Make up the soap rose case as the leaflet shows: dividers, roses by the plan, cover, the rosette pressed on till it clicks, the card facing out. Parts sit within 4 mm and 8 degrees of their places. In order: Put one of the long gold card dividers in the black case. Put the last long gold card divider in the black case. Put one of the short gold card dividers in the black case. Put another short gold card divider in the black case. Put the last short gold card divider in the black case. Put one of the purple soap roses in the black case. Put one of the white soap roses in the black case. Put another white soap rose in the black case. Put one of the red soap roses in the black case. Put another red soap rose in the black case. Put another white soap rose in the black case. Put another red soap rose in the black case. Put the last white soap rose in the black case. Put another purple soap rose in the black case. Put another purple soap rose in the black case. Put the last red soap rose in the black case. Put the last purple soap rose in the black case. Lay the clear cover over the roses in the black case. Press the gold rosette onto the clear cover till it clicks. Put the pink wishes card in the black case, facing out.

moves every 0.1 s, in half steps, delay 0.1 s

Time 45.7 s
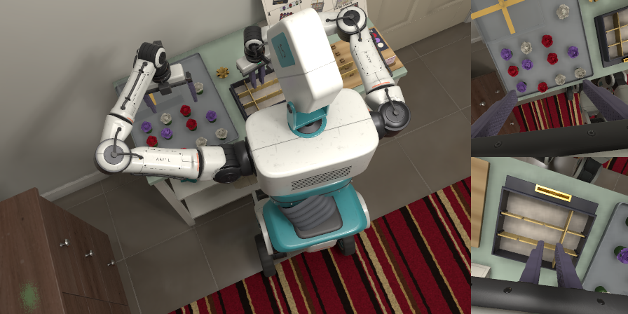C566 R490839471500600501419500442022e566760469 L419798428500600500597500525128e397738357

R570500522498462500500
R570500520500462498500
R570500520500462498500
R570500520500462498500
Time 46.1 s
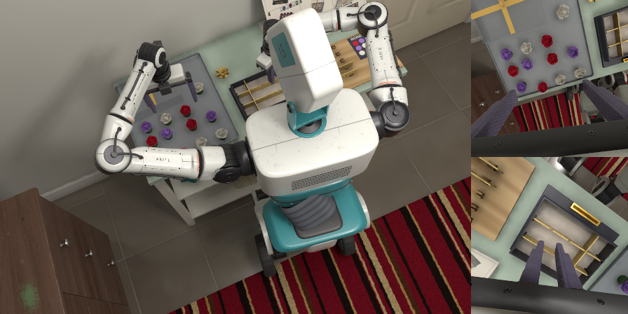C566 R505839476500600500439500421022e581760471 L419798428500600500597500525128e397738357

R572502520500462500500
R570500520498462500500
R570500520498462498500
R570500522500462498500
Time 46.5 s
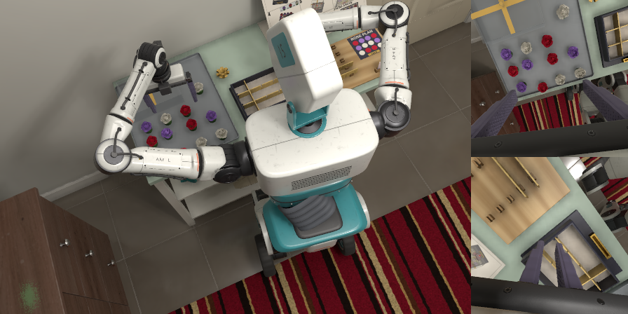C566 R519839480499600500461500408022e593761470 L419798428500600500597500525128e397738357

R570500522500462498500e562498485
R570500520500462498500e560500483
R570500520500462500500e559504480
R570500522500464500500e557504478
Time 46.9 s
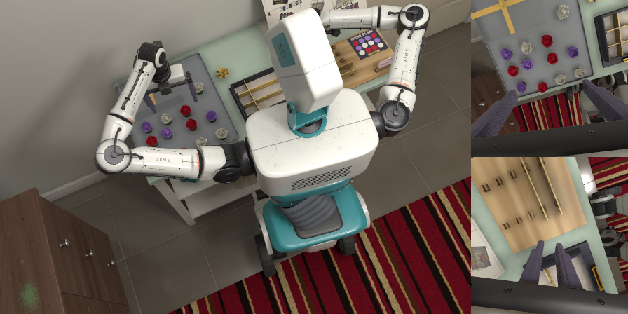C566 R536839485500600500493500400022e610762466 L419798428500600500597500525128e397738357

R570500522500462498500
R570500522500462498500
R570506520498462500500
R564524519498464500500
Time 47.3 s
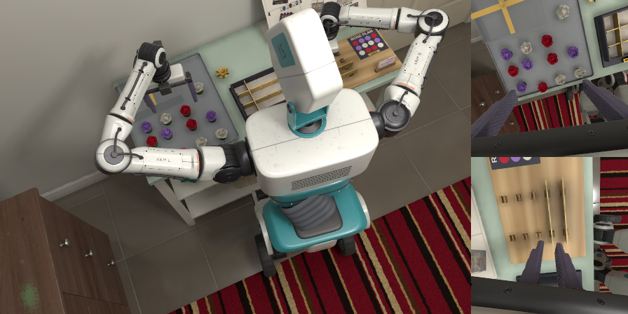C566 R551839489500600500521500402022e622764460 L419798428500600500597500525128e397738357

R555542516500470498500
R535546510500482498500
R515538506500492500500
R504522502
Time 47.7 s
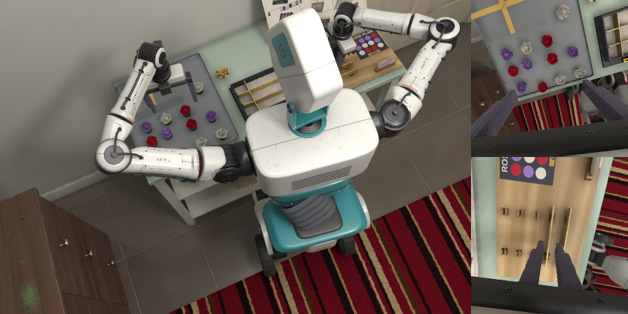C566 R561847492500600499539500408022e627769458 L419798428500600500597500525128e397738357

R500508500
hold
hold
R492506497
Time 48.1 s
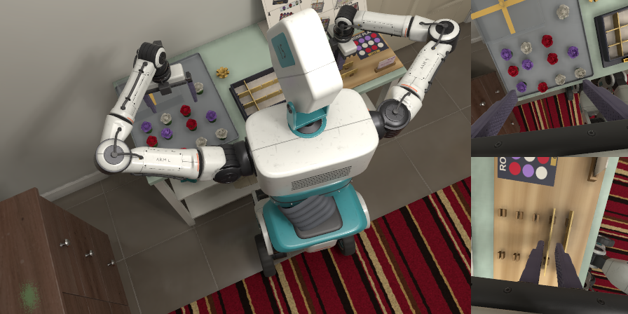C566 R561849492500600500539500408022e627769458 L419798428500600500597500525128e397738357

R487516494502500498500
R489528495
R494534497
R500530500
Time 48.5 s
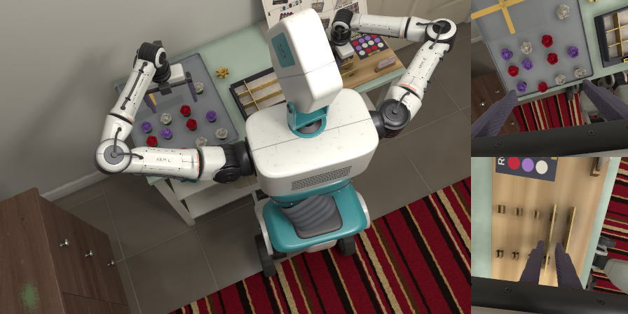C566 R559854491501600500539500408022e625771459 L419798428500600500597500525128e397738357

R500524500
R500512502
hold
hold
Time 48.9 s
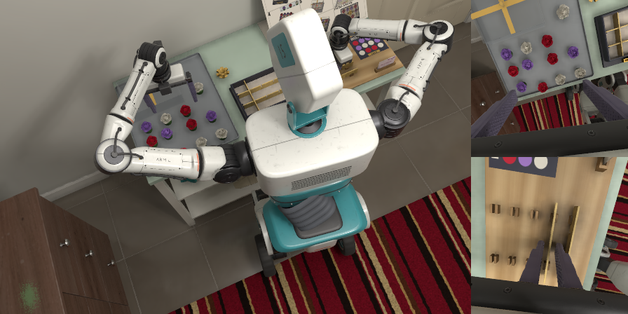C566 R559858492501600500539500408022e625772460 L419798428500600500597500525128e397738357

R500500498500500500478
hold
R500500500
hold
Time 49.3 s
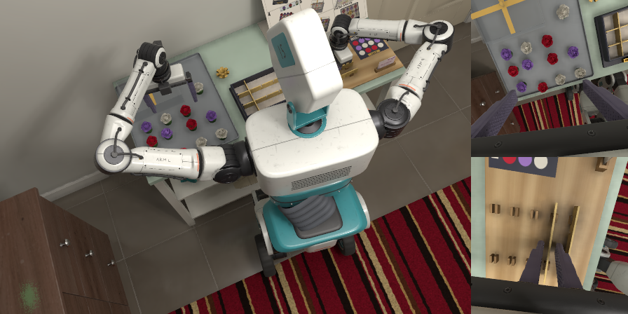C566 R559858491501600501539500408022e625772459 L419798428500600500597500525128e397738357

hold
hold
hold
hold
R500480500e502488498
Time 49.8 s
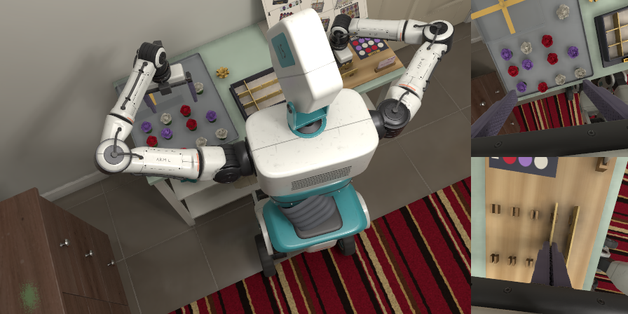C566 R559858492501600501539500408002e625772460 L419798428500600500597500525128e397738357

R498456500500502502500e507476495
R486432496500510502500
R473422491498518500500
R457434489498528498500
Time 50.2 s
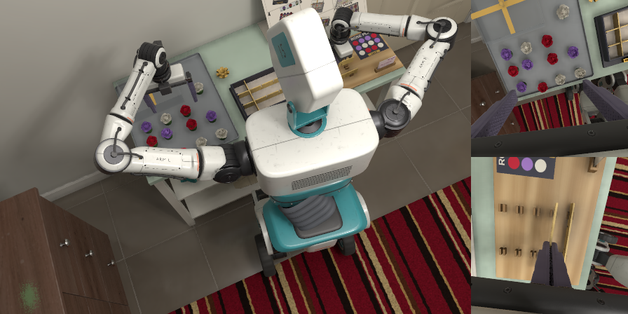C566 R557847491499600501535501406002e625768459 L419798428500600500597500525128e397738357

R445458486500534498500
R441474485500538498500
R441484483500538498500
R441490485500538498500e447484520
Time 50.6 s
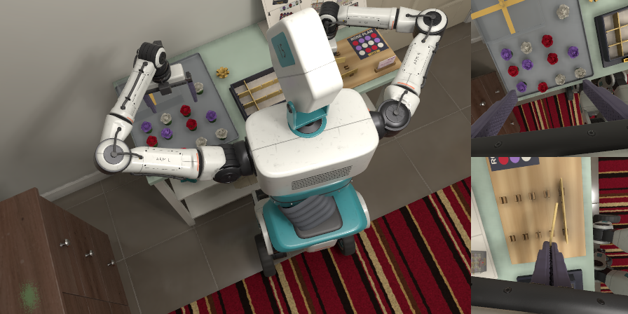C566 R544838488502600500506500400002e614763464 L419798428500600500597500525128e397738357

R441494485500538500500e446484518
R441496483500538500500
R443498484500538500500
R441500483500538500500
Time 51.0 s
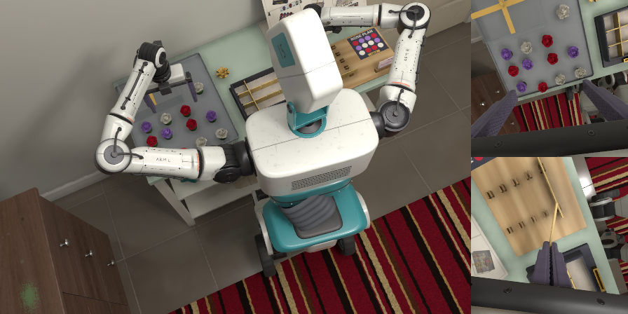C566 R533837484503600500480500402002e605760467 L419798428500600500597500525128e397738357

R441500483498538500500
R441500483498538498500
R441500485500538498500
R441500485500538500500
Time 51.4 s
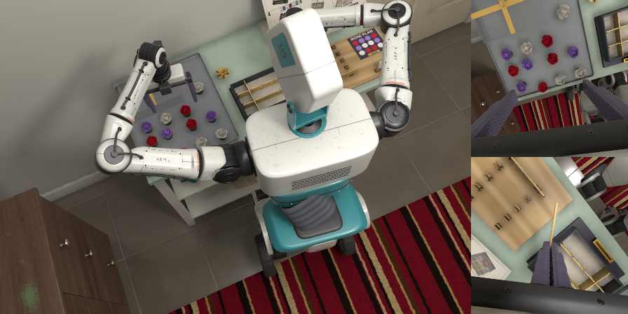C566 R518837481504600498450500414002e589760470 L419798428500600500597500525128e397738357

R441500483500538500500
R441502483500538500500
R441504483500538500500
R441506483498538500500
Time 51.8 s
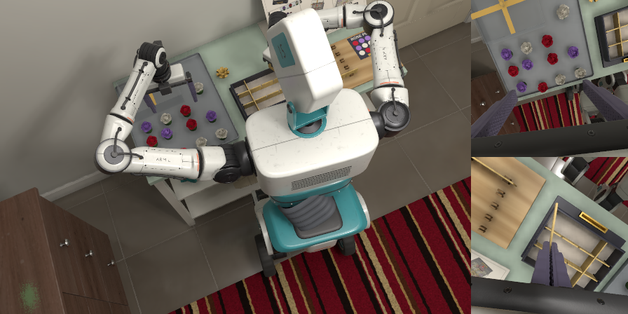C566 R507837478504600496429500429002e580760471 L419798428500600500597500525128e397738357

R441510483498538500500
R443516486500536500500
R449522486500534500500
R463526490500524500500
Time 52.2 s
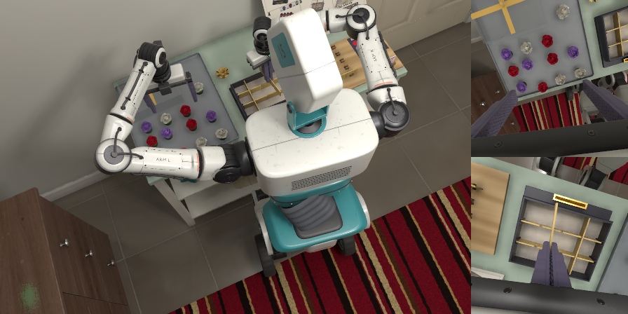C566 R495840474503600494412500452002e568761470 L419798428500600500597500525128e397738357

R478526496500514502500
R490518499500506502500
hold
hold
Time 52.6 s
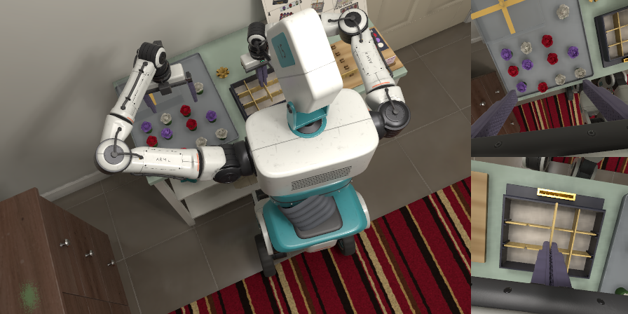C566 R490844473502600493408499460002e562764469 L419798428500600500597500525128e397738357

hold
R502508500
R500516500500500498500
R500518498
R500514500
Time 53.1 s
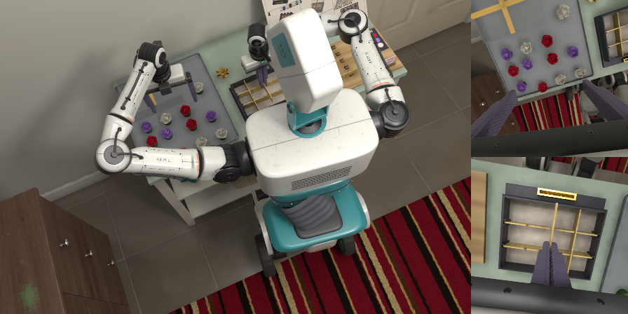C566 R490846473503600494408500460002e562765469 L419798428500600500597500525128e397738357

R500510504
R497508506
R498508504504500502500e500496500
R500510502508500505500e508488501
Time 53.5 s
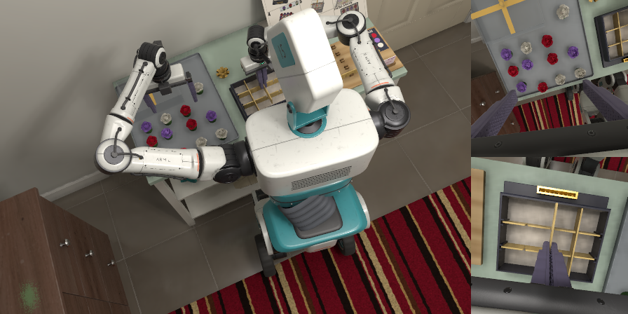C566 R490848474503600494408500460002e561767469 L419798428500600500597500525128e397738357

R500514500509500505500e510492501
R500518500508500503500e506506503
R500524498e500512502
R502526498
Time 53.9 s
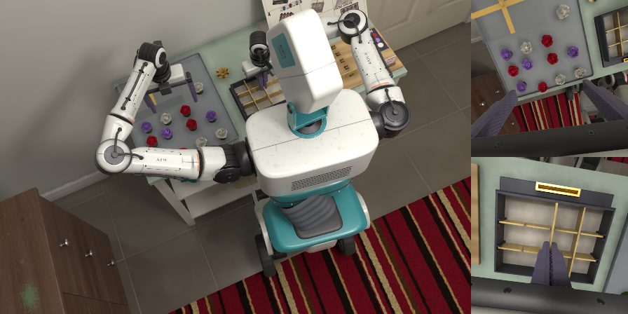C566 R490852474500600500408500460002e563766469 L419798428500600500597500525128e397738357

R502524498
R500516500
R498510498
hold
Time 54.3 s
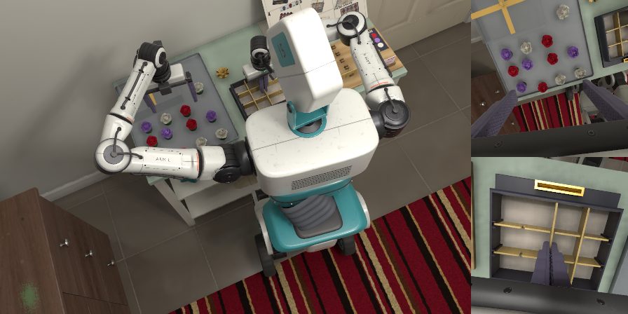C566 R490856473500600500408500460002e562768469 L419798428500600500597500525128e397738357

hold
R502500500
hold
hold
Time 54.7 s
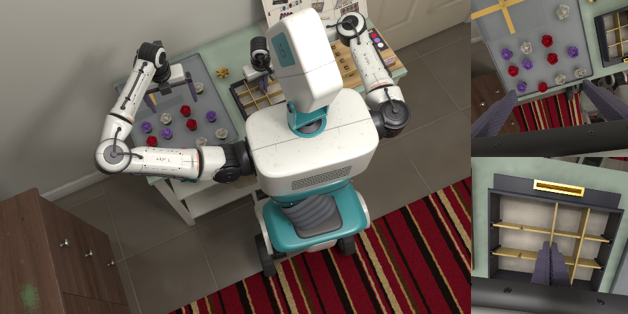C566 R490857473500600500408500460002e562768469 L419798428500600500597500525128e397738357

R500500500500500500520
hold
hold
hold
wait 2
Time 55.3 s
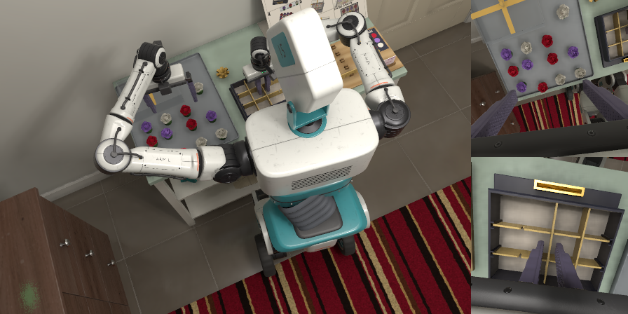C566 R490857473500600500408500460022e562768469 L419798428500600500597500525128e397738357

R500496500
R500482500
R500462500
R502444500
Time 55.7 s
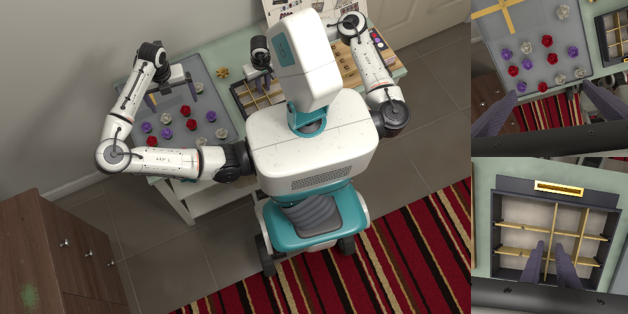C566 R490853473500600500408500460022e563766469 L419798428500600500597500525128e397738357

R506434501500496500500
R526440505500484500500
R545452507500472500500
R557472508500466500500
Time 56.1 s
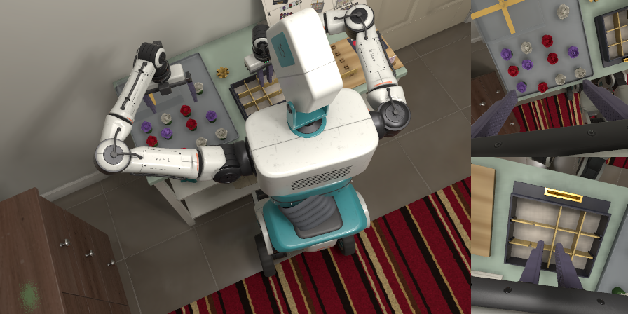C566 R494841474500600500412500453022e567761469 L419798428500600500597500525128e397738357

R563490509500462500500
R563500511500462498500
R563502509498462498500
R563500509498462498500
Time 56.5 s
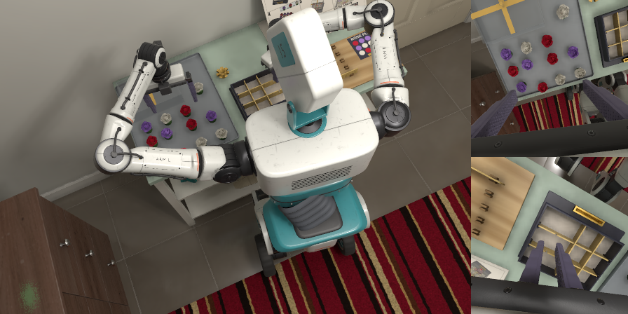C566 R508839476500600501429500430022e580759471 L419798428500600500597500525128e397738357

R563500509500462500500
R563500509500462500500
R563500509500462498500
R561500509500464498500
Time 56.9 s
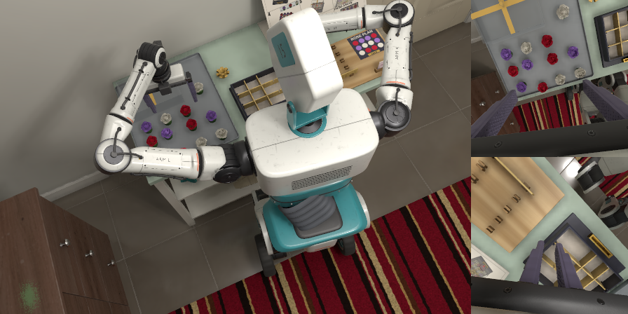C566 R522839478499600501452500412022e594760470 L419798428500600500597500525128e397738357

R561500509498464498500e554498486
R563500511498462500500
R563500511500462500500
R563500509500462498500
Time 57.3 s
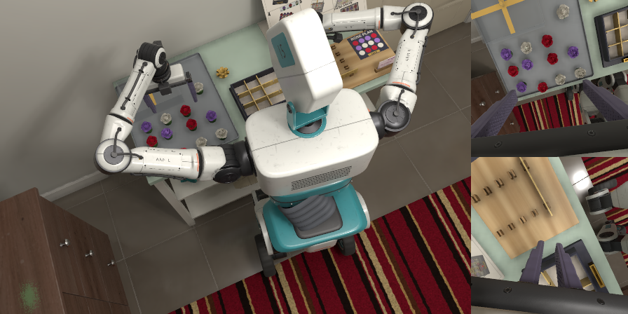C566 R537839480499600500482500402022e610761466 L419798428500600500597500525128e397738357

R563500509500462498500
R561500509500462500500
R563500509500462500500
R563502509500462498500
